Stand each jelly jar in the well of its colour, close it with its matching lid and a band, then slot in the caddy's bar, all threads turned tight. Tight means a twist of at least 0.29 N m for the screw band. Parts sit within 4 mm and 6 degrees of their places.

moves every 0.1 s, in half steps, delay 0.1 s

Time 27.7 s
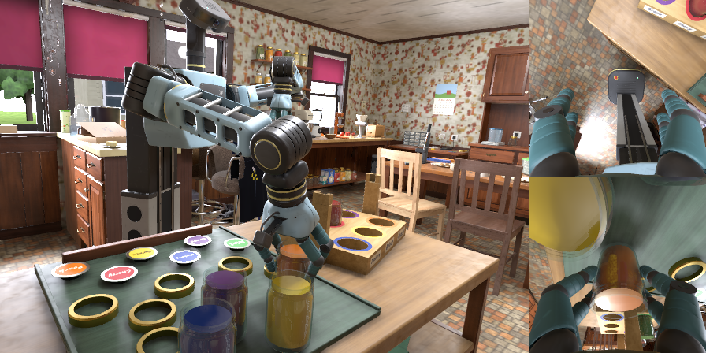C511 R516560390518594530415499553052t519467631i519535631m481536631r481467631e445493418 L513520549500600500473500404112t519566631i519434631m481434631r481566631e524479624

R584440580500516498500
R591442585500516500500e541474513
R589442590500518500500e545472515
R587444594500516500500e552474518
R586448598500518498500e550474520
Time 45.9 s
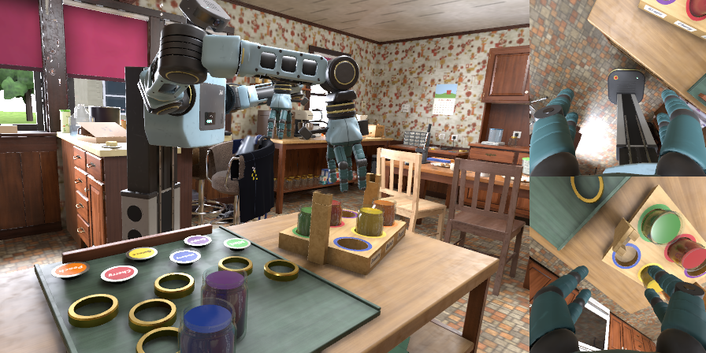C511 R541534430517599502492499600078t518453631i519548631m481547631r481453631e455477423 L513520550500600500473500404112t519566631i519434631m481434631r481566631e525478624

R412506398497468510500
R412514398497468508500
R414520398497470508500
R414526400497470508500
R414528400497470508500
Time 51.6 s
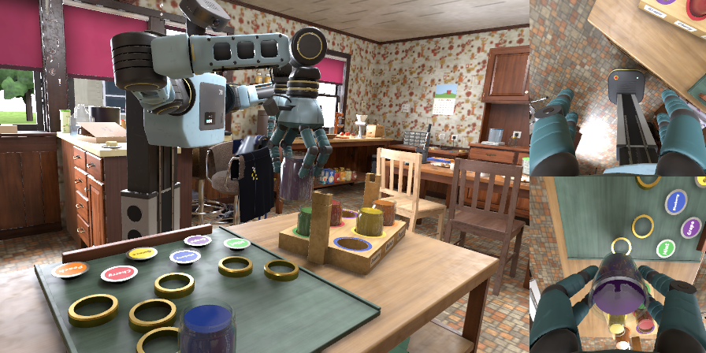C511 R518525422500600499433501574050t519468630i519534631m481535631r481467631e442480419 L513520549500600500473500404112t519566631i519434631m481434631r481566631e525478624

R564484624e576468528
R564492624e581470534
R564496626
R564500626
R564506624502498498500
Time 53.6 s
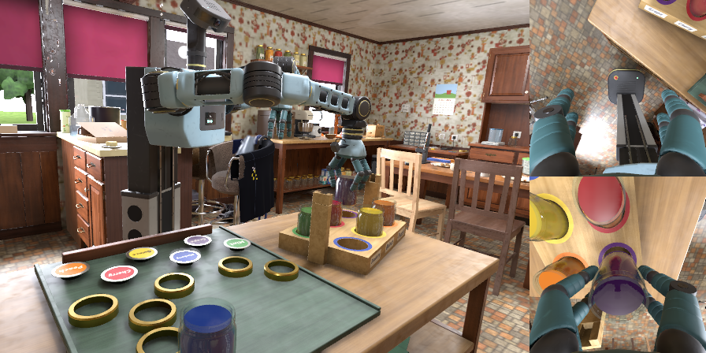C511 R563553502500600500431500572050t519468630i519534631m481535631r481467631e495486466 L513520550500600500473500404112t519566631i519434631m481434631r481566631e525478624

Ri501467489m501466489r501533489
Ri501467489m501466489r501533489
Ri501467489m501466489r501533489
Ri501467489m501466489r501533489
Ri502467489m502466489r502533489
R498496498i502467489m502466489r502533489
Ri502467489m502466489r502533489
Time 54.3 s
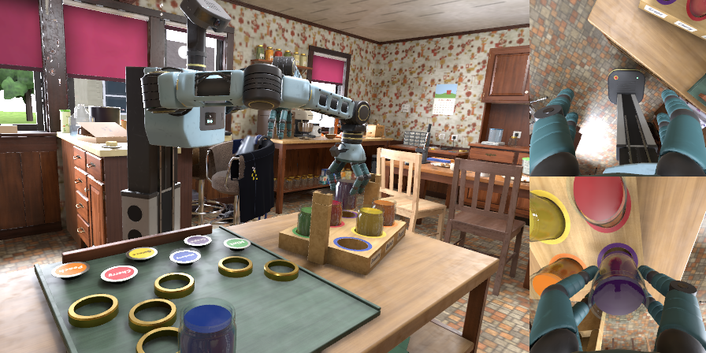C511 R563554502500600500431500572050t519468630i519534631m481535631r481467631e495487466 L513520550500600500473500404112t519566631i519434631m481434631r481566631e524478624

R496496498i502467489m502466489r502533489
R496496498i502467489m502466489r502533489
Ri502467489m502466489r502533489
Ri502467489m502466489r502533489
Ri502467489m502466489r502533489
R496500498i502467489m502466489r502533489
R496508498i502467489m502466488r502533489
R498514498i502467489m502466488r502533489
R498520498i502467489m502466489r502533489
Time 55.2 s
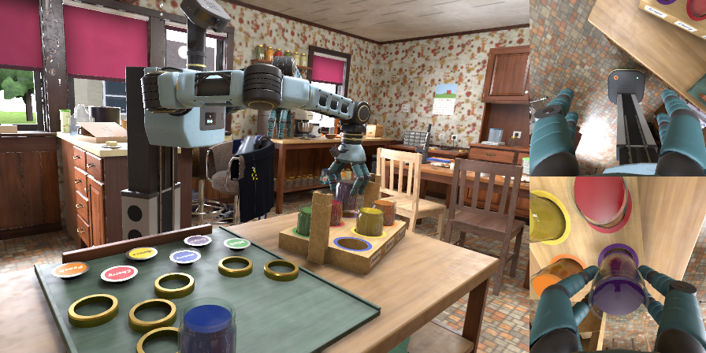C511 R563554502500600500431500572050t519468630i519534631m481535631r481467631e495487465 L513520550500600500473500404112t519566631i519434631m481434631r481566631e524478624

R496522498i502467489m502466489r502533489
R496526498i502467489m502466489r502533489
R496526500i502467489m502466489r502533489
R498530500i502467489m502466489r502533489
R496528500i502467489m502466489r502533489
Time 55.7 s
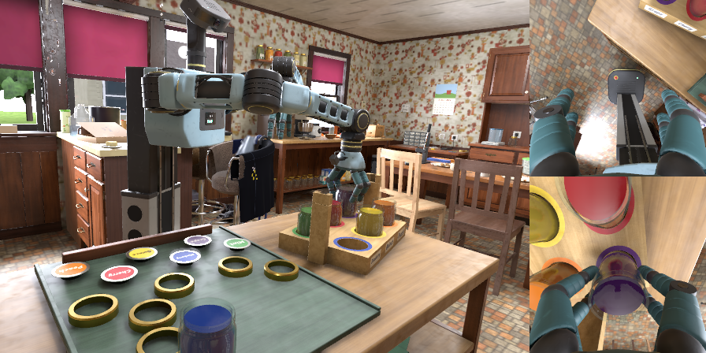C511 R563561501500600500431500572050t519468630i519534631m481535631r481467631e496491466 L513520550500600500473500404112t519566631i519434631m481434631r481566631e524478624

R498522500i502467489m502466489r502533489
R498512500i502467489m502466489r502533489
Ri502467489m502466489r502533489
Ri502467489m502466489r502533489
R498500500i502467489m502466489r502533489
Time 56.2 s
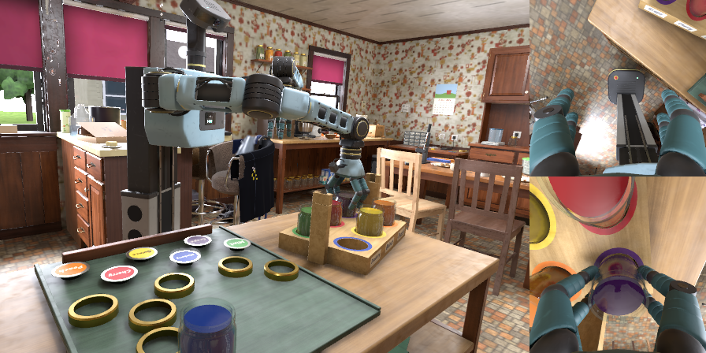C511 R563564501500600500431500572050t519468630i519534631m481535631r481467631e496492467 L513520550500600500473500404112t519566631i519434631m481434631r481566631e525478624

Ri502467489m502466489r502533489
Ri502467489m502466489r502533489
R498502500t499510498i501482496m501482496r501518496
R498504500t500500499i500501500m500501500r500501500
Rt500498500i500502500m500502500r500498500
R498498502t500496500i500504500m500504500r500496500
R496484500t500489501i500509500m500509500r500490500
R496462500t500485501i500513500m500513500r500486500
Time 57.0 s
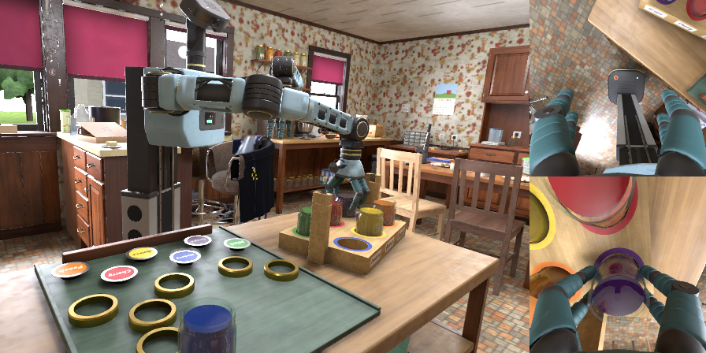C511 R563564501500600500431500572061t519462631i519539631m481540631r481462631e496492467 L513520550500600500473500404112t519566631i519434631m481434631r481566631e525478624

R494440494t500489500i500509500m500508500r500490500
R489424483498498500500t500496500i500504500m500503500r500495500
R477424460498494502500
R465436430496490504500
R453450405496488506500
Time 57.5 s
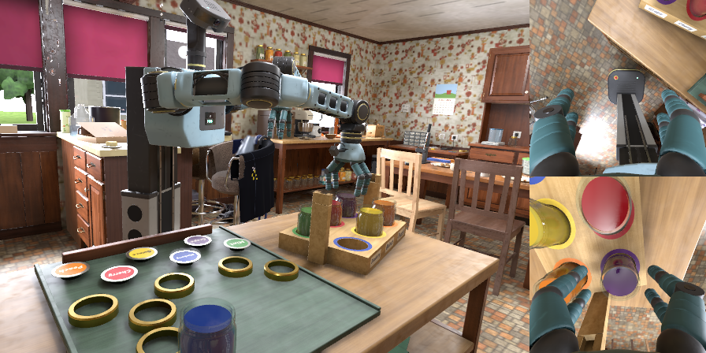C511 R560550496500600499429501570079t519453631i519547631m481547631r481453631e493484460 L513520550500600500473500404112t519566631i519434631m481434631r481566631e524478624

R446460390494486506500
R441466384494484506500
R439468382494484506500
R439468382494484506500
R441470384492484507500
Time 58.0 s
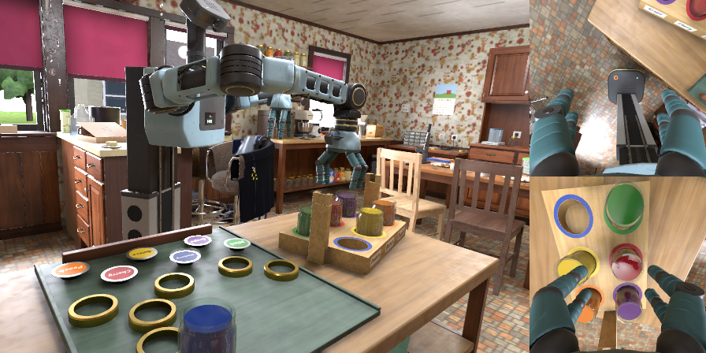C511 R548543472497600495421500562079t519453631i519547631m481547631r481453631e481479441 L513520550500600500473500404112t519566631i519434631m481434631r481566631e524478624

R441470384492484507500e435484441
R441474382492486507500e436486447
R439478382492486507500
R439484380492484507500
R439492380492484505500
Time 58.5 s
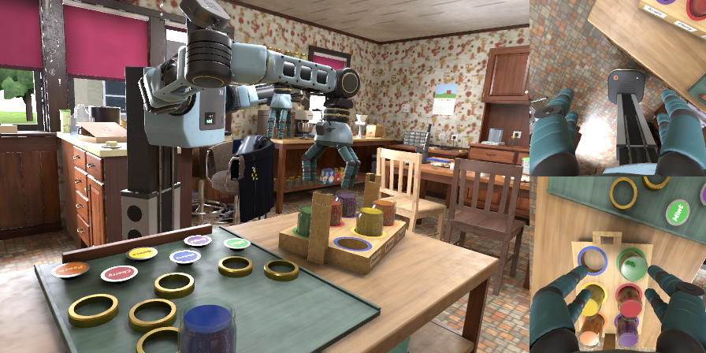C511 R537538449494599490416500554079t519453631i519547631m481547631r481453631e469477431 L513520550500600500473500404112t519566631i519434631m481434631r481566631e525478624

R439498380492484505500
R439504380490484505500
R439508382490484505500
R441512382490484505500
R439516384490484505500e440514478
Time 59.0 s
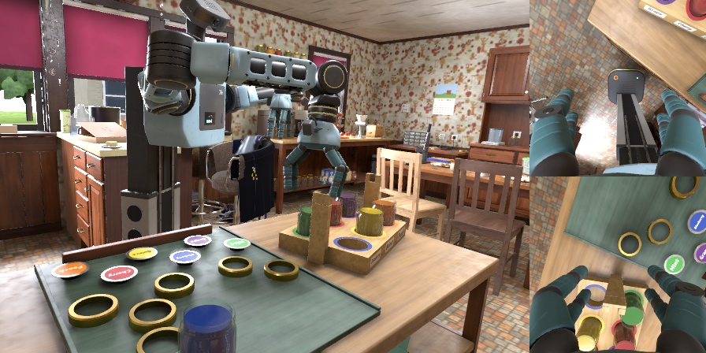C511 R523538421493598484409500542079t519453631i519547631m481547631r481453631e451480421 L513520549500600500473500404112t519566631i519434631m481434631r481566631e524478624

R439516382490484505500e442514482
R439516384492484503500e447512486
R441514384492484503500e449518488
R441514384490484503500
R441514382490486503500
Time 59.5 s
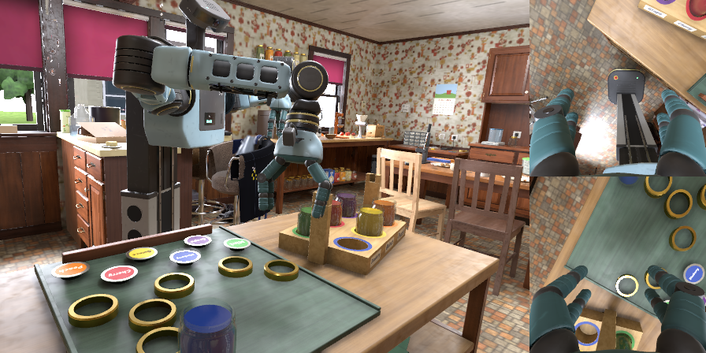C511 R510542395493597478405500530079t519453631i519547631m481547631r481453631e438484417 L513520549500600500473500404112t519566631i519434631m481434631r481566631e525478624

R439516382490486503500
R439516384490484503500
R439514384490484503500
R439512384490484501500
R441512384490484501500
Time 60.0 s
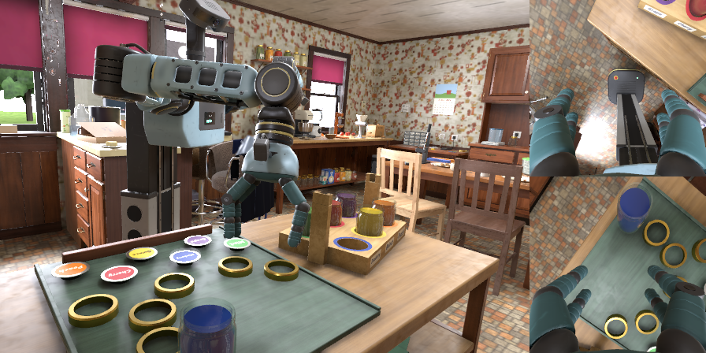C511 R498545369494596472402500519079t519453631i519547631m481547631r481453631e431488417 L513520549500600500473500404112t519566631i519434631m481434631r481566631e525478624

R441514384490484501500
R443514386490484501500
R448516400490486501500
R458518421490490501500
R472516448492494501500
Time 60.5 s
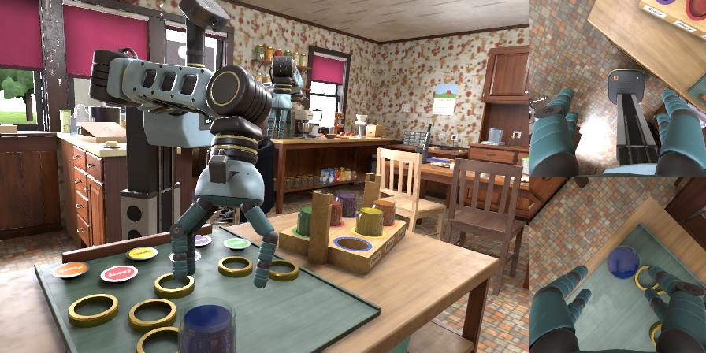C511 R486549346497594466400500509079t519453631i519547631m481547631r481453631e431490417 L513520549500600500473500404112t519566631i519434631m481434631r481566631e524478624

R484510475
hold
hold
hold
hold
R500498502
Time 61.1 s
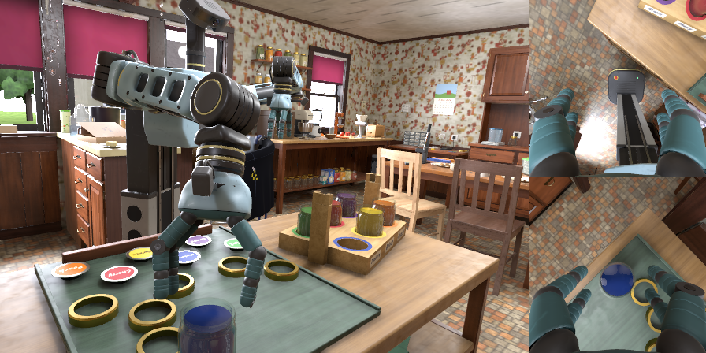C511 R484551343497593464400500508079t519453631i519547631m481547631r481453631e432490417 L513520549500600500473500404112t519566631i519434631m481434631r481566631e524478624

R500506502
R500518504
R500532504
R500544504e514502501 Le500500500
R498550502
R498548502500498498500
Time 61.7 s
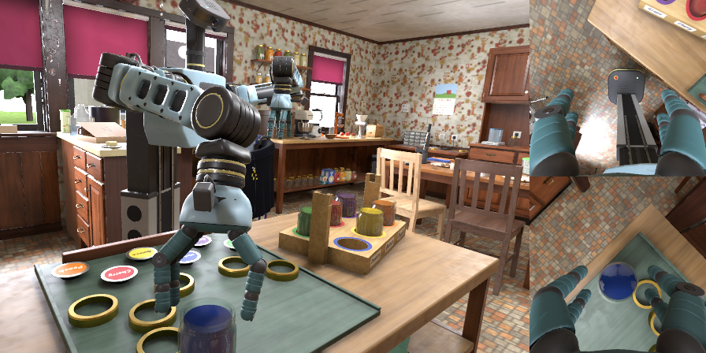C511 R485556343497593464400500508079t519453631i519547631m481547631r481453631e433491417 L513520549500600500473500404112t519566631i519434631m481434631r481566631e524478624

R498542504
R498532504
R498518504500500500500
hold
hold
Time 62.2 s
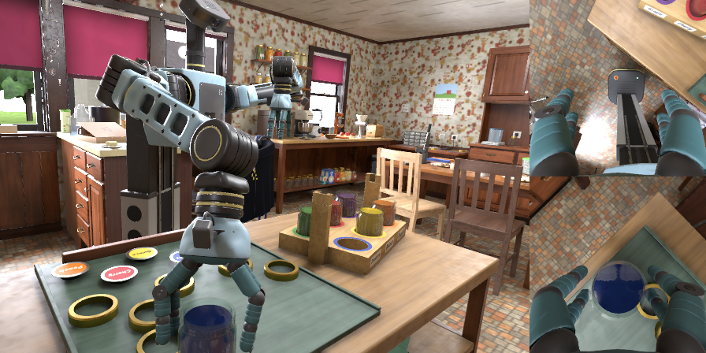C511 R485565343498593464400500507079t519453631i519547631m481547631r481453631e435492417 L513520549500600500473500404112t519566631i519434631m481434631r481566631e524478624

hold
R498498502
hold
Rt500512500i500488500m500488500r500512500
R498498504500502500500
R498498504500504500500t500512500i500489500m500489500r500512500
R498498504500506500500t500511500i500488500m500488500r500512500
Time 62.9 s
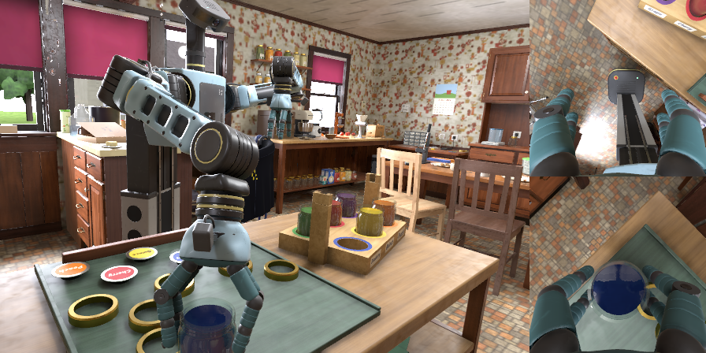C511 R485565343497593464400500507060t519463631i519539631m481539631r481462631e436492417 L513520549500600500473500404112t519566631i519434631m481434631r481566631e524478624

R498496502500506500500t500503499i500494499m500494499r500506499
R498496502500506500500t500511498i500482497m500481497r500518497
R498496502500506500500t499519495i500470492m500468492r500530492
R498492504t499521494i500468490m500466490r500534490
R505482510t499520495i500469491
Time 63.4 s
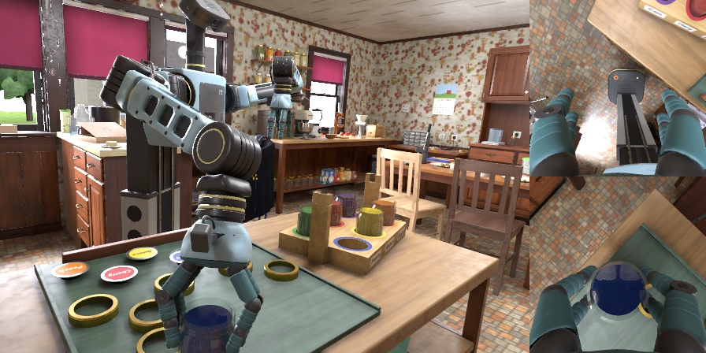C511 R485565343496594465401500512051t519467630i519534631m481536631r481465631e437493417 L513520549500600500473500404112t519566631i519434631m481434631r481566631e524478624

R513466517
R533454534498502500500
R556446556498504500500
R578448574500506500500
R589452588500508500500
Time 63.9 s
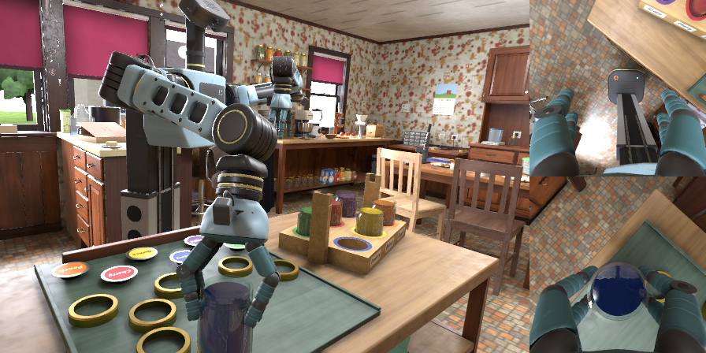C511 R493557350495593464401500514051t519467630i519534631m481536631r481465631e437490417 L513520549500600500473500404112t519566631i519434631m481434631r481566631e524478624

R591456593500508500500
R589458596500508500500
R588458598500508498500e555478512
R584458600500508498500e559474516
R582458604500508500500
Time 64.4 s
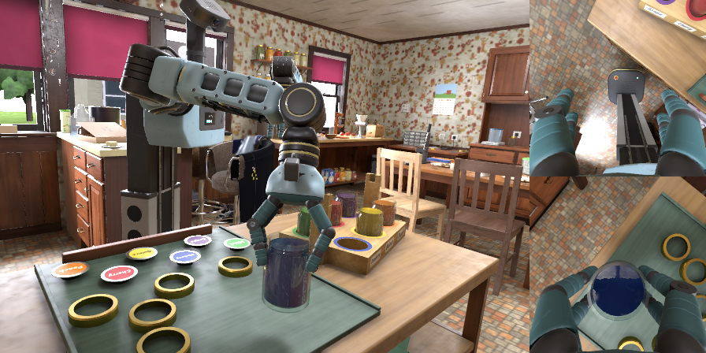C511 R513549370493593464402500520051t519467630i519534631m481536631r481465631e447485419 L513520549500600500473500404112t519566631i519434631m481434631r481566631e524478624

R578458606502508500500
R576458609502508500500
R572458609500508500500
R571458611500508500500
R567458613500508500500
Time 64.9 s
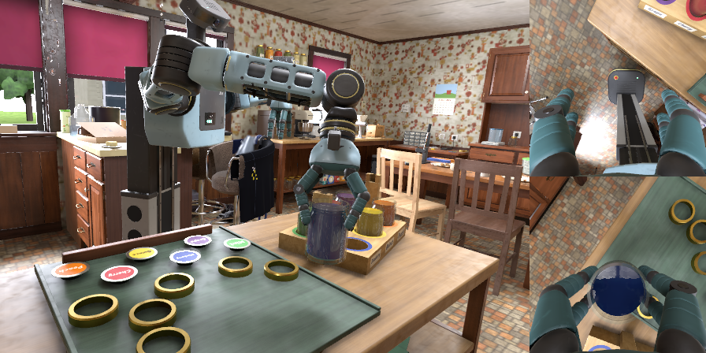C511 R530541392490593465404500526051t519467630i519534631m481536631r481465631e459481424 L513520549500600500473500404112t519566631i519434631m481434631r481566631e524478624

R565462617500508500500
R561470620500508500500e568484549
R559480622500508500500e568486555
R558488624500508498500e569490559
R554494624502508498500
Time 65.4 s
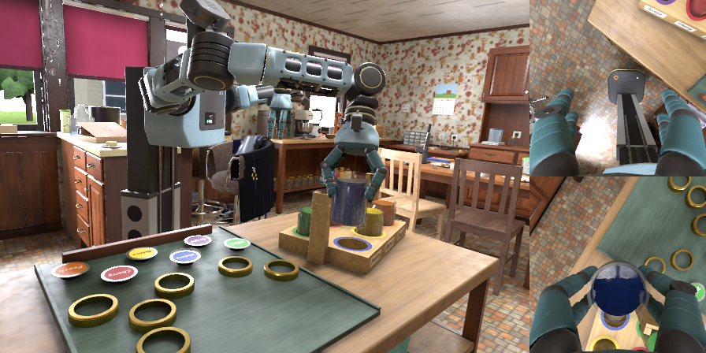C511 R544536417488593465405500532051t519467630i519534631m481536631r481465631e474477434 L513520549500600500473500404112t519566631i519434631m481434631r481566631e524478624

R550500625502508500500
R541508615500508500500
R534518600500506500500
R521536571
R511560537
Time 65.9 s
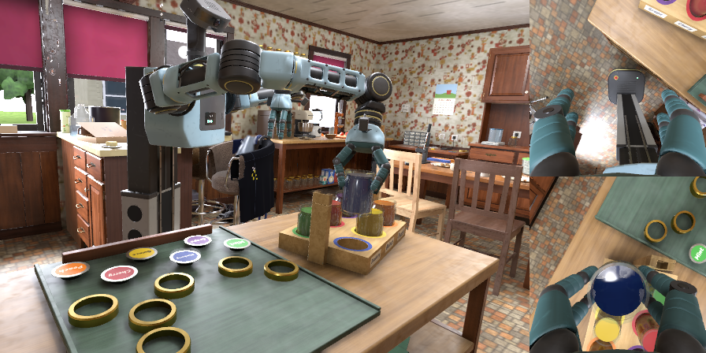C511 R553538439486593466407500537051t519467630i519534631m481536631r481465631e484478445 L513520550500600500473500404112t519566631i519434631m481434631r481566631e524478624

R501576514
R496576502
R496556500
R496530502
hold
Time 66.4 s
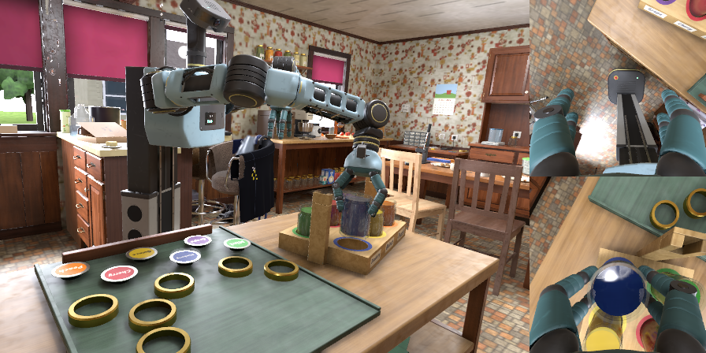C511 R554553442486593466407500537051t519467630i519534631m481536631r481465631e487486448 L513520549500600500473500404112t519566631i519434631m481434631r481566631e524478624

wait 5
R496494502
hold
hold
hold
R498504502
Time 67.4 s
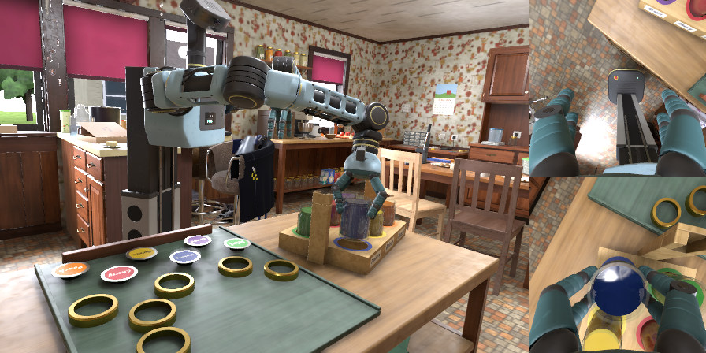C511 R554553442487593466407500537051t519467630i519534631m481536631r481465631e487486447 L513520550500600500473500404112t519566631i519434631m481434631r481566631e524478624

R498512502500502500500
R498518502
R496522502
R496524500
R496526500
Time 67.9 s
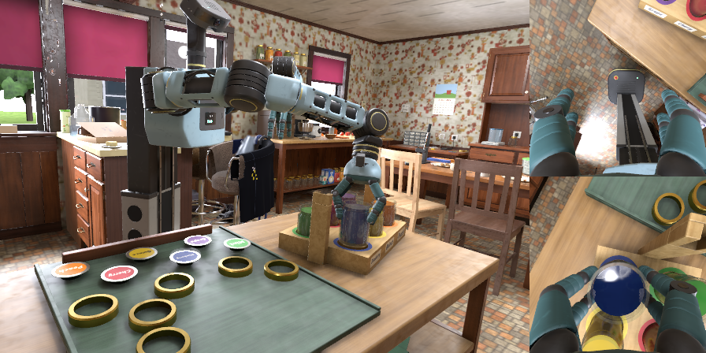C511 R554558442486593467408500538051t519467630i519534631m481536631r481465631e488488448 L513520550500600500473500404112t519566631i519434631m481434631r481566631e524478624

R496528500
R496530502
R498524502
R498516502
R498508502
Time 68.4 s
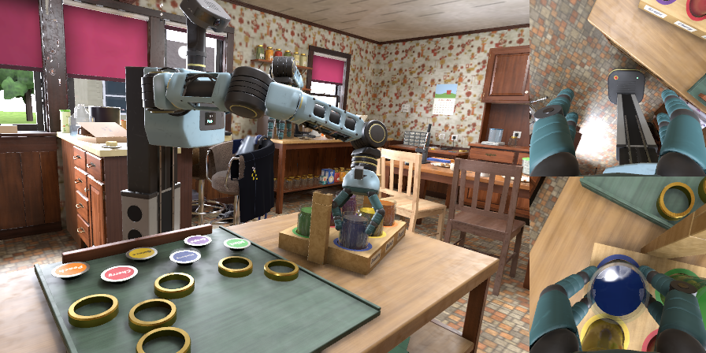C511 R554564442486593467408500538051t519467630i519534631m481536631r481465631e488491449 L513520550500600500473500404112t519566631i519434631m481434631r481566631e524478624

hold
hold
hold
R498504502t500514498i500476495m500474494r500525494
R496506502t500505500i500492499m500491499r500509499
R496502504t500499500i500501500m500501500r500499500
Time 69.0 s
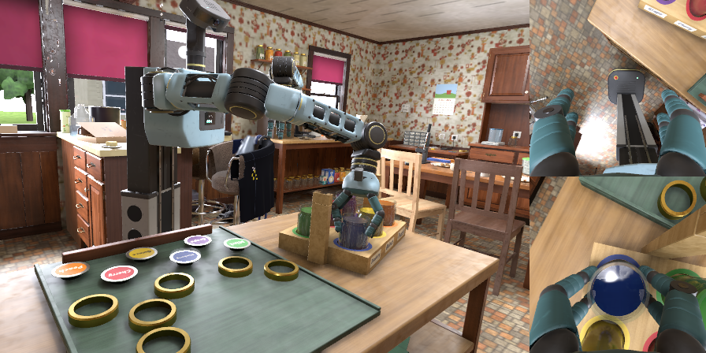C511 R554565442486593467408500538052t519467630i519534631m481536631r481465631e488492449 L513520550500600500473500404112t519566631i519434631m481434631r481566631e524478624

R498494504t500497500i500503500m500503500r500497500
R498476504t500496500i500505500m500505500r500496500
R498454502t499493500i500507500m500507500r500494500
R496422500t499493500i500506500m500505500r500495500
R494400500t499496500i500504500m500502500r500497500
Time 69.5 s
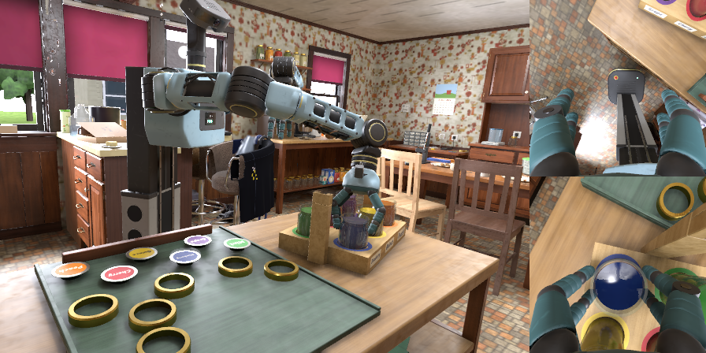C511 R554562442486593467407500538062t519461631i519540631m481541631r481461631e488490449 L513520550500600500473500404112t519566631i519434631m481434631r481566631e524478624

R490394501i500501500
R480404502502500500500i500499500m500499500
R452422502506502498500e461452459
R422440504512504495500e435458433
R394458504516508495500e412464418
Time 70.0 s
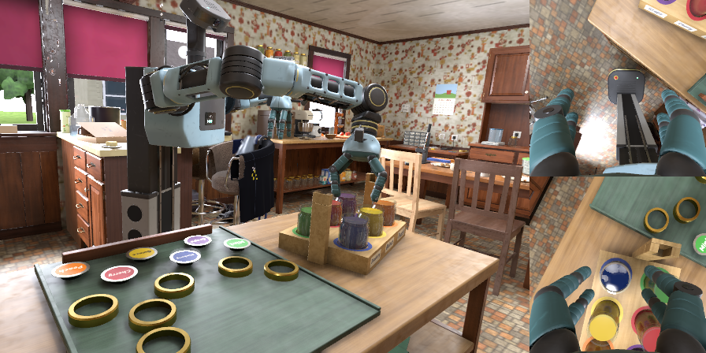C511 R550540443488594468408501538069t518457631i519543631m481542631r481458631e480478441 L513520550500600500473500404112t519566631i519434631m481434631r481566631e524478624

R378472505518508495500
R370482506520508494500
R368490508519508493500
R368498508519508493500
R368504508520510494500
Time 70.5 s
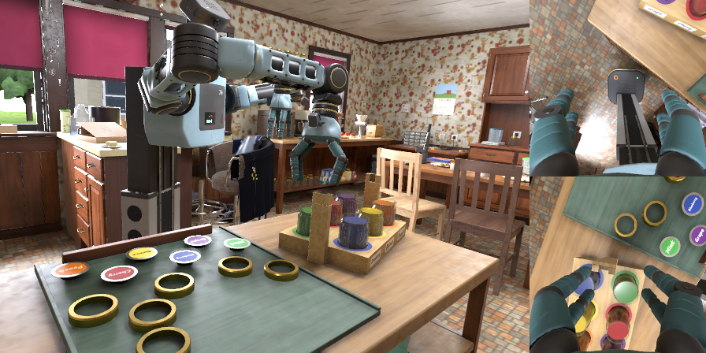C511 R524535444493598481410502543069t518457631i519542631m481542631r481458631e455476423 L513520550500600500473500404112t519566631i519434631m481434631r481566631e524478624

R368514508520510494500
R372526510520508494500
R386546509518506495500
R404566507514506495500
R428590505510506497500
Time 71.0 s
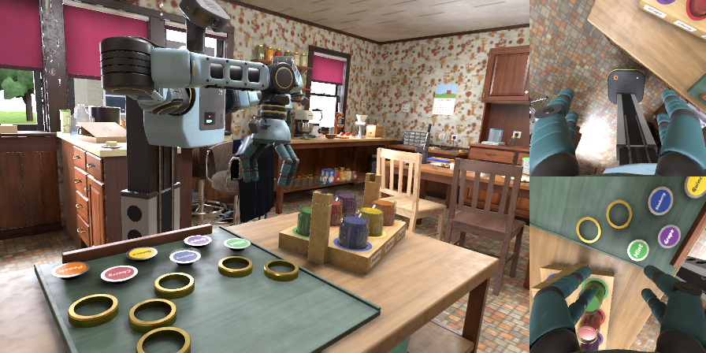C511 R498540446498600494412501548069t518457631i519542631m481542631r481458631e427488417 L513520549500600500473500404112t519566631i519434631m481434631r481566631e524478624

R446608506508504499500
R460616505506502500500
R468614504
R476596504504502498500
R480574504
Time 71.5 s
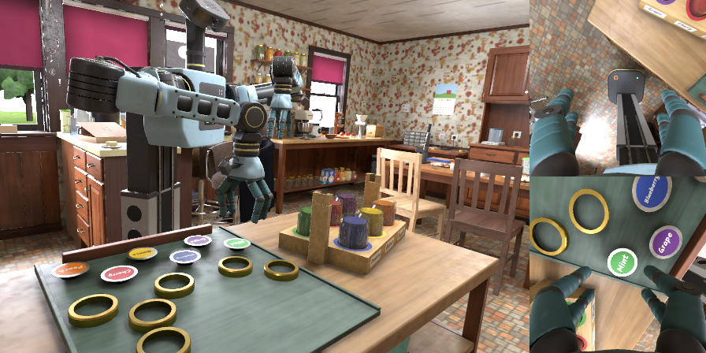C511 R488564446499600499413500550069t518457631i519542631m481542631r481458631e419494417 L513520549500600500473500404112t519566631i519434631m481434631r481566631e524478624

R488542503
hold
hold
R498500502
hold
hold
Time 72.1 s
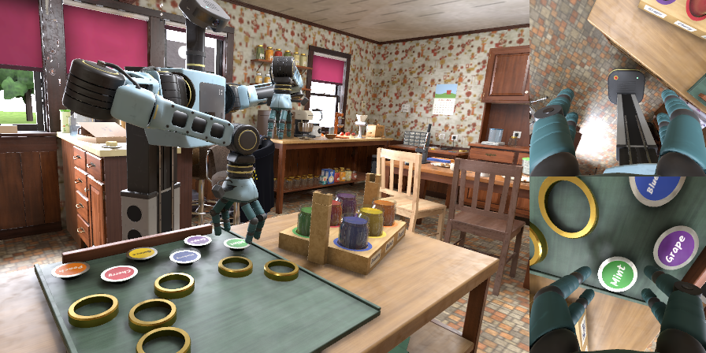C511 R486571447500600500414500551069t518457631i519542631m481542631r481458631e419495417 L513520549500600500473500404112t519566631i519434631m481434631r481566631e524478624

R500508502
R500518502
R500526502
R498528502
R498522502
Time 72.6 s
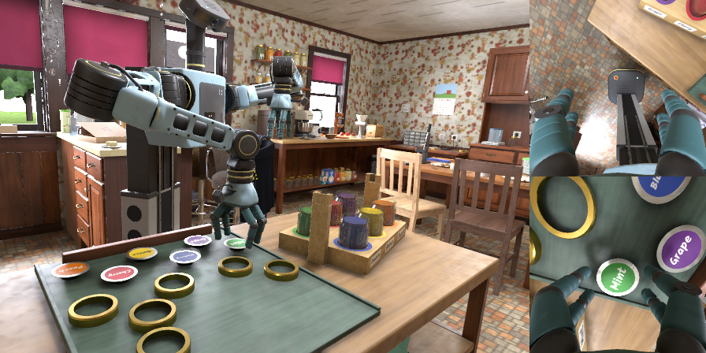C511 R486575447500600500414500550069t518457631i519542631m481542631r481458631e420495417 L513520549500600500473500404112t519566631i519434631m481434631r481566631e524478624

R498516500
hold
hold
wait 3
R500500504
hold
